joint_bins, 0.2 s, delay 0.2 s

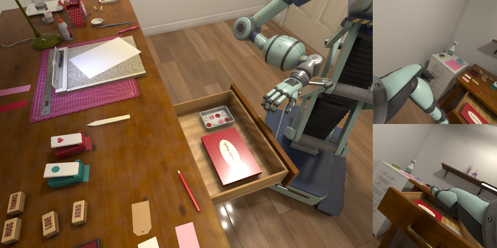R joints -2 48 -54 136 -48 -92 93, 387 -252 112, 54 -19 -82, 71 -42 56, 0, tips 64 96 80, 23 80 105, 5 84 112, -13 79 106. L joints 45 36 -26 139 48 -93 99, 473 90 389, 16 -74 -65, -95 -29 10, 96, tips 15 12 123, 21 -106 124, 4 -106 125, -13 -107 122. Torso joints 314. Camera 962 -291 687, -55 -30 -78, -45 89 -3

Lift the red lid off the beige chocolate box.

142 131 150 118 173 134 121 0 128 128 128 128 128 128 128 127 128 128 128 128 128 128 128 128 128 128 128 255 128 128 128 128 128 128 128 128 128 128 128 128 128
